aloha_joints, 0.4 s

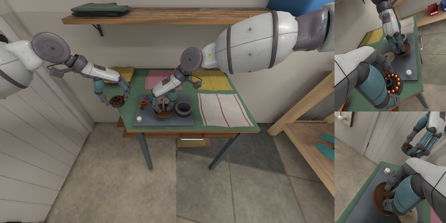R joints -36 146 58 107 -53 34 136, 661 19 814, -1 1 -100, -3 100 1, 23, tips 22 35 153, 34 78 155, 9 80 154. L joints 114 68 -77 115 103 -61 -18, 656 227 874, -8 -3 -100, -46 89 1, 56, tips 21 -18 153, 34 -95 155, 9 -95 155. Torso joints 291. Base. Head 0 48. Camera 254 0 1238, 67 0 -74, 0 -100 0
[1.998, 1.181, -1.341, 2.000, 1.794, -1.057, -0.315, 0.47, 0.021, -0.018, 0.153, 0.034, -0.095, 0.155, 0.009, -0.095, 0.155, -0.622, 2.543, 1.012, 1.872, -0.918, 0.597, 2.372, 0.19, 0.022, 0.035, 0.153, 0.034, 0.078, 0.155, 0.009, 0.080, 0.154, 0.291, 0.000, 0.000, 0.000, 0.001, 0.838]

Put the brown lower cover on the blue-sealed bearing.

[2.000, 1.181, -1.340, 2.001, 1.795, -1.059, -0.314, 0.35, 0.022, -0.030, 0.152, 0.033, -0.090, 0.155, 0.009, -0.091, 0.154, -0.624, 2.544, 1.007, 1.875, -0.922, 0.589, 2.372, 0.07, 0.024, 0.046, 0.150, 0.033, 0.071, 0.153, 0.009, 0.077, 0.153, 0.291, 0.000, 0.000, 0.000, -0.001, 0.838]
